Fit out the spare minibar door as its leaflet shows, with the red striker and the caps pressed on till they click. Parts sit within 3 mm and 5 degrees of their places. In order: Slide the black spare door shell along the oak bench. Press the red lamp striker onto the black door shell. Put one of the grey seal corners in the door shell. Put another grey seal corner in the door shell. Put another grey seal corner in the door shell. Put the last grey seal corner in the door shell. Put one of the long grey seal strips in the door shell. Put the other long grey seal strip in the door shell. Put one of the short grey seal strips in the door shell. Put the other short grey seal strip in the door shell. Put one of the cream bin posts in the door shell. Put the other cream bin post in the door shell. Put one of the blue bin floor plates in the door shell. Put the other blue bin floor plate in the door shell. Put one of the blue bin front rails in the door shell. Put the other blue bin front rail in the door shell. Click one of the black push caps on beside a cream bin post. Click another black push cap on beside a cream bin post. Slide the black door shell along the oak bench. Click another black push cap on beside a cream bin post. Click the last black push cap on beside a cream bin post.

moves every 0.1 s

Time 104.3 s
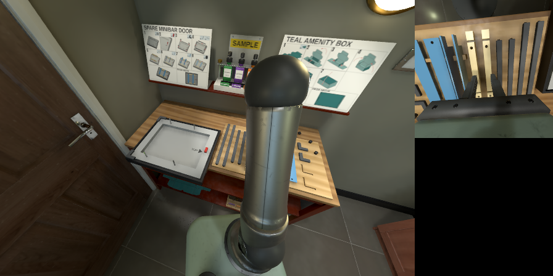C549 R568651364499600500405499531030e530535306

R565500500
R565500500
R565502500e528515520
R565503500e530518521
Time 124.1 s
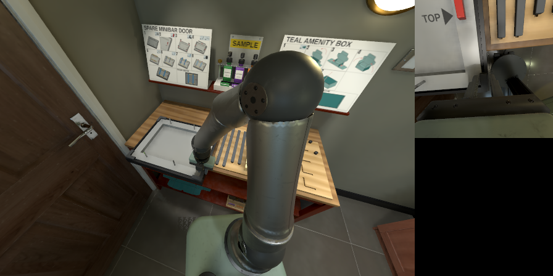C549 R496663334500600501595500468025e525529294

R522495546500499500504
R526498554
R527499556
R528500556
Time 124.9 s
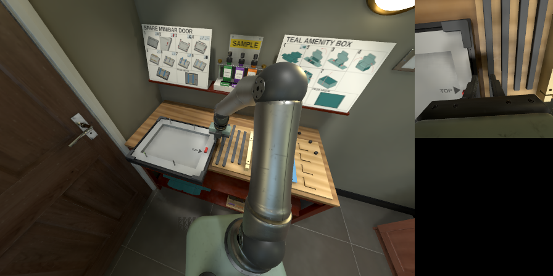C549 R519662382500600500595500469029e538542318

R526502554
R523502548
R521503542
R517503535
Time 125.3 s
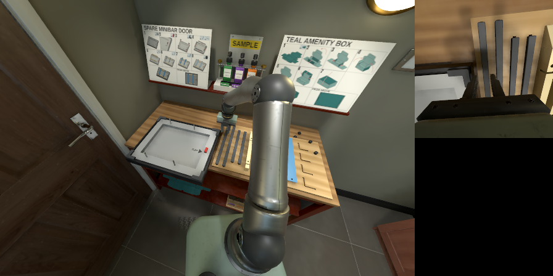C549 R530663403500600500595500469029e542553330

R512504526
R508505517
R504505510
R502502504
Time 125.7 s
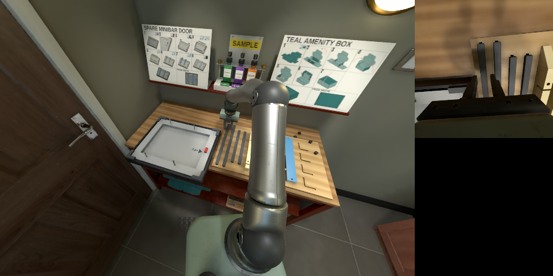C549 R534665412500600500595500469029e544560335

hold
hold
hold
hold
R499509500
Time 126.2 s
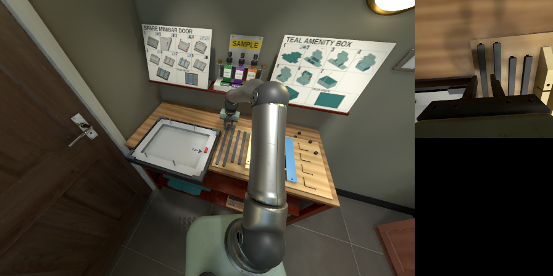C549 R534665412500600500595500469029e544560335

R499517499
R499519499
R500516500
R500512500
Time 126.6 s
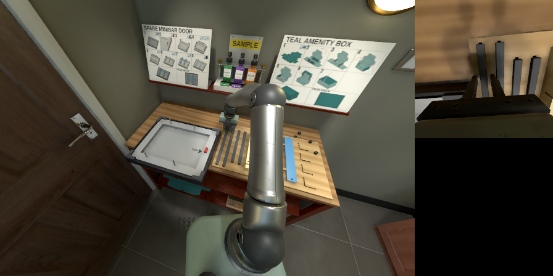C549 R534672412500600500595500469029e544563337

R500507500500500500494
R500503500
hold
hold
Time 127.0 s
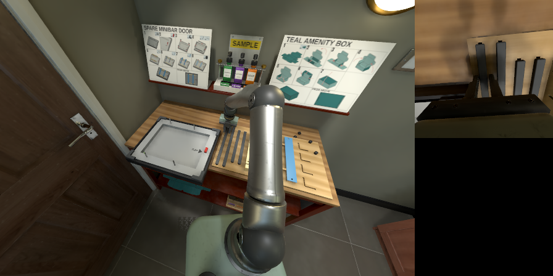C549 R534674412500600500595500469023e544564338

R500500500500500500477
hold
R500500500
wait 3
R500499500
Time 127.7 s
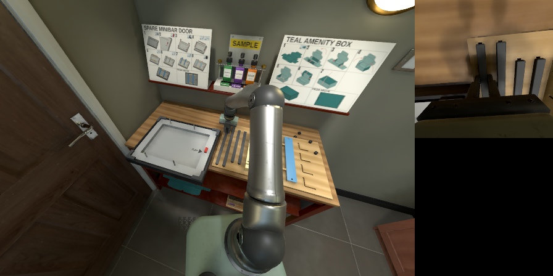C549 R534674412500600500595500469017e544564338

R500493500
R499487499
R496480493
R492475489499503500500
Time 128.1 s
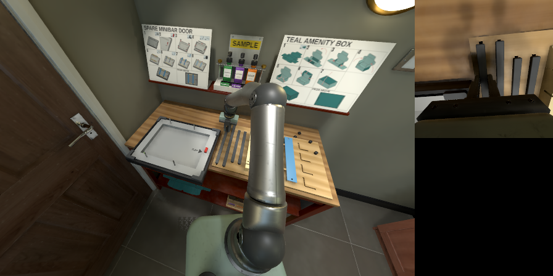C549 R533671411500600501595500469017e544560335

R483469491499512500500
R474469496499521500500
R471475499498526500500
R472484501498529501500
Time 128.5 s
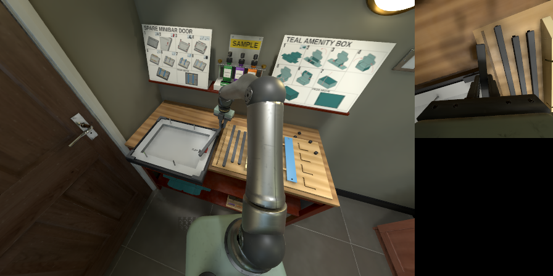C549 R523656408500600499582500443017e537554331

R474490503499529501500e478500499
R475493504500529501500
R475495503499529501500
R477496504499529501500
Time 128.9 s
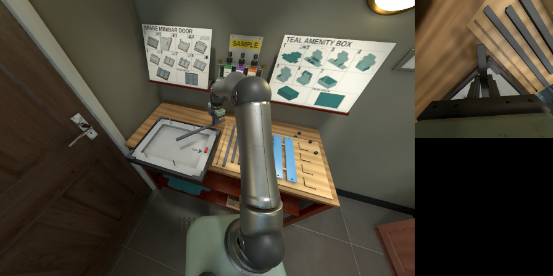C549 R511653410498600499548500413017e528554330

R476497505500529501500
R475497504500528501500
R475498504500528501500
R474499504500528501500
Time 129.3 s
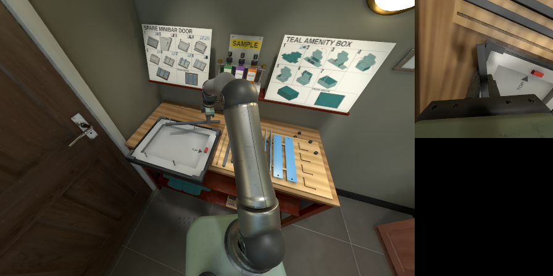C549 R502652411497600500511500401017e520556331

R474502503500526501500
R475505503500523501500
R482514503500516501500
R490522502500508501500
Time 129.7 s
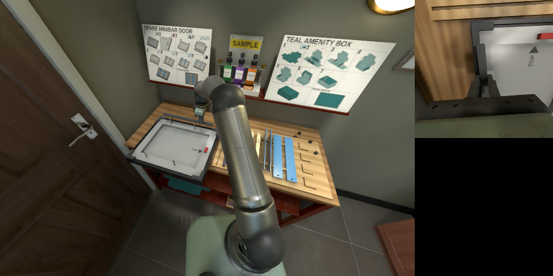C549 R490655413496600501472500404017e513560332

R496521501500503501500
R499514500
R500506500
R501502500
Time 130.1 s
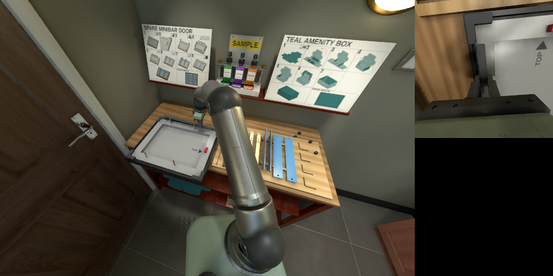C549 R489661413495600501469500405017e512563334

hold
hold
hold
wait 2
R501502507
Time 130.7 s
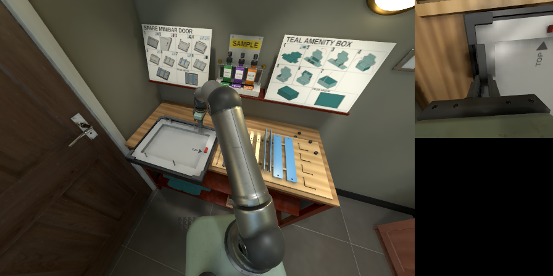C549 R489662413495600501469500405017e512563334

R502504512
R502507510
R501506506
R500505503501500500500
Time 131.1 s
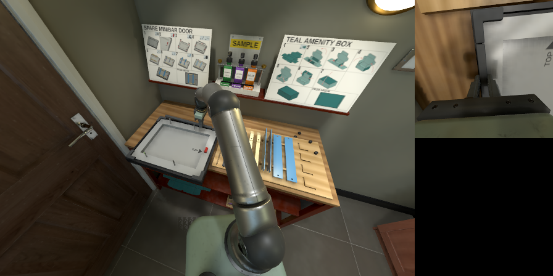C549 R490664418495600501469500405017e513567337

R500503501
R500502500
R500503500
R500503499
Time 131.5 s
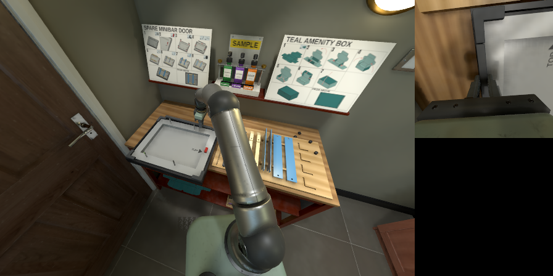C549 R490666418496600502469500405017e512568337

R501504499
R501503500500500500500
R500502500500500499500
R500502500499500498500
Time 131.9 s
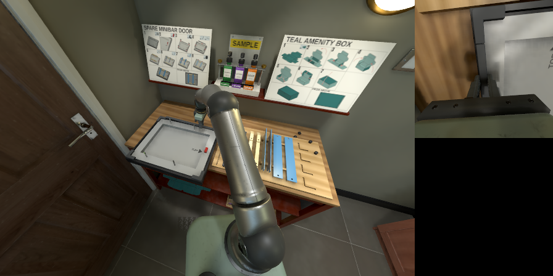C549 R490667417496600502469500405017e512568337

R500502500
R500501500500500499500
R500501500500500499500
hold
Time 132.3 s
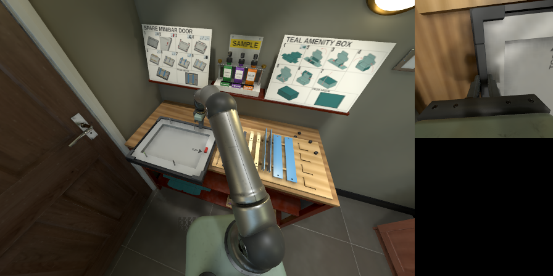C549 R490668417499600500469500405017e511570338

R499501501500500499500
hold
R500500500500500500500
R500500500
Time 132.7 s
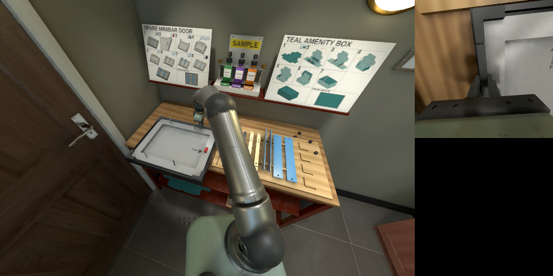C549 R490668418500600500469500405017e510570338

hold
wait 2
R500500500500500500510
R500500500500500500508
hold
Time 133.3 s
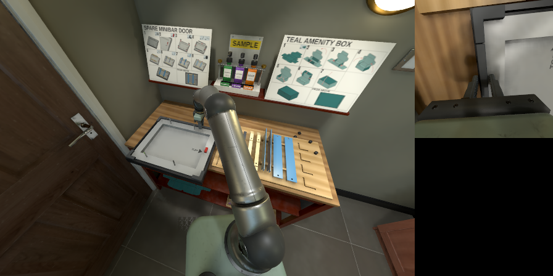C549 R490668418500600500469500405024e510570338

hold
R501495499
R502486497500501500500
R508483489500507500500
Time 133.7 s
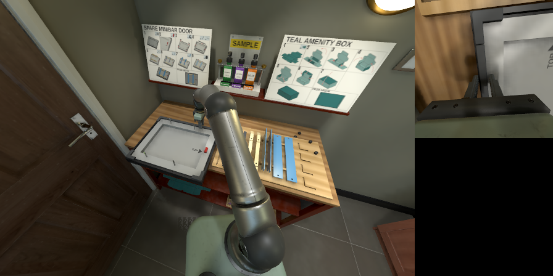C549 R491665417500600500468500405025e510568337

R517489477500516500500e501473482
R523495469500523500500e501471478
R523498467500526500500e502473478
R523499468500527500504
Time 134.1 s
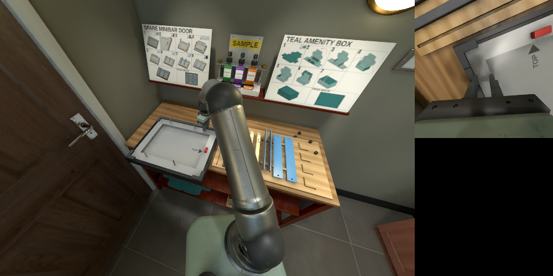C549 R500662405500600501440501420025e511556328

R521499470499528500500
R521500471499528500500
R521500472500527500500
R521500472500527500500
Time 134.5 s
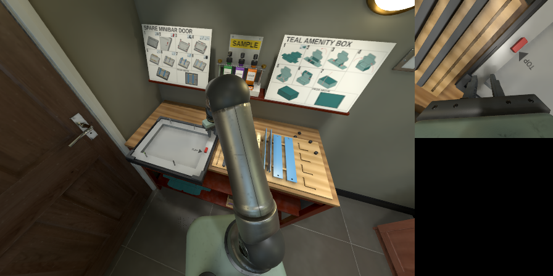C549 R509662392500600501412500453029e512548320

R521501472499528500500
R520501471499528500500
R521501471500527500500
R521501472500525500500
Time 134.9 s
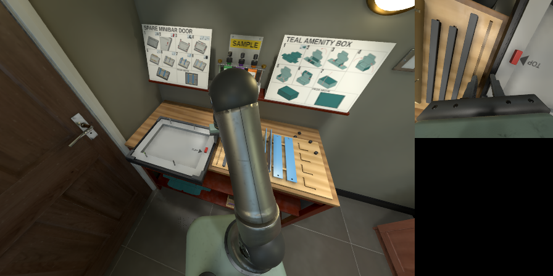C549 R519662379500600500400500494029e514542313

R520502473500522500500
R518503475500518500500
R516503478499515500500
R512504484499511500500
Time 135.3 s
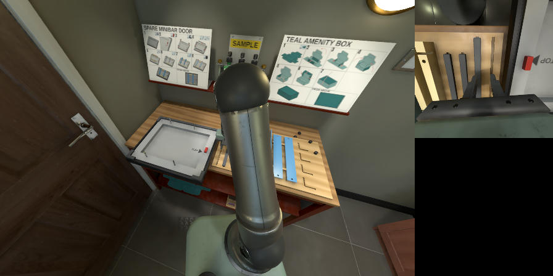C549 R527663368500600500403500524029e516538307

R508505489500507500500
R505504493500504499500
hold
hold
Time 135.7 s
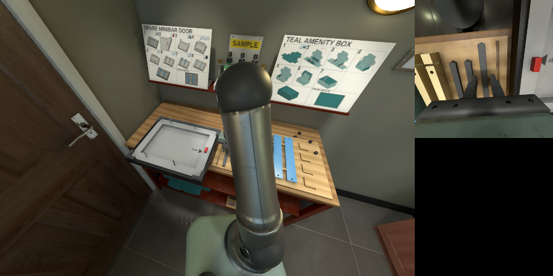C549 R529665364500600500405500531029e516537307

hold
R500500500
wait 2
R500509500e496505506
R499517499e495508512
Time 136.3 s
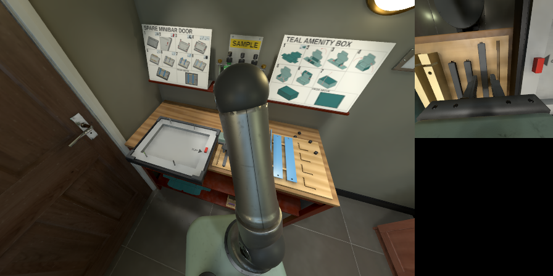C549 R529668364501600500405500531029e515538308

R499519499e498509513
R500516500e500508511
R501511500e500506508
R500506500500500501494e500503505
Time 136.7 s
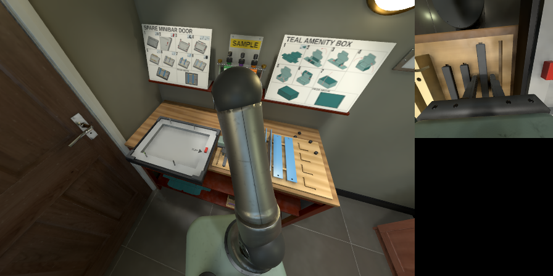C549 R529674364500600500405500530029e515541313

R500503500
hold
R500500500
R500500500500500500477
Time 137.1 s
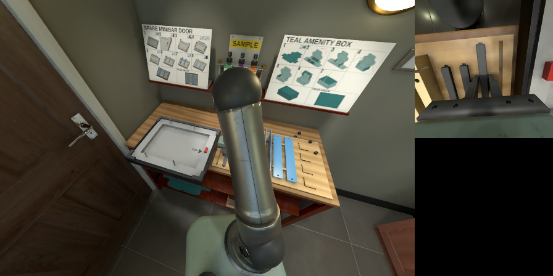C549 R529674364500600500405500530017e515542313

hold
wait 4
R500499500
R500493500
R500486500
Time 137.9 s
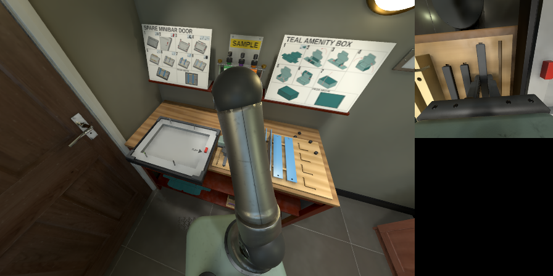C549 R529672364500600500405500531017e515541312

R498478499500499500500
R492471497500496499500
R479465492501489499500
R466464486501481500500
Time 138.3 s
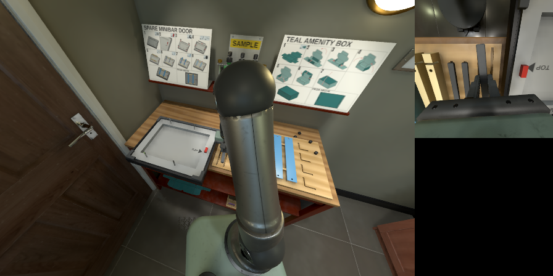C549 R522659361500600501402500518017e515535302

R460471483501475500500
R458481483501471500500
R459487484501469500500
R461491484501470500500
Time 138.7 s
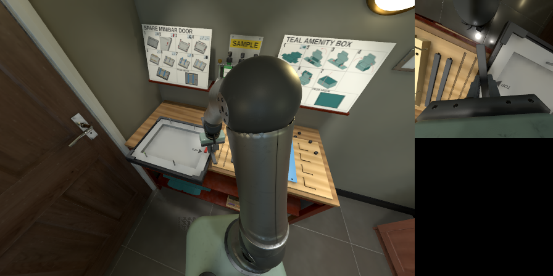C549 R506651355500600502402500479017e516529289

R462494485500470500500
R462495485500470501500
R462496485501470501500
R462497484501470501500
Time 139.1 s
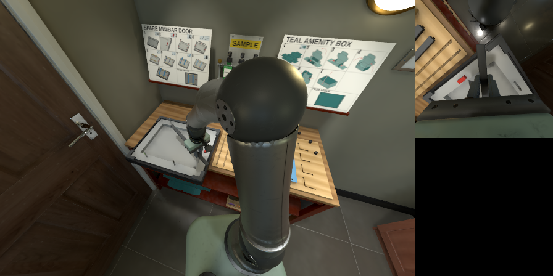C549 R487648347498600502426500432017e515528285

R459498483501470501500
R458500483501471501500
R458506483500474501500
R462514485500478501500
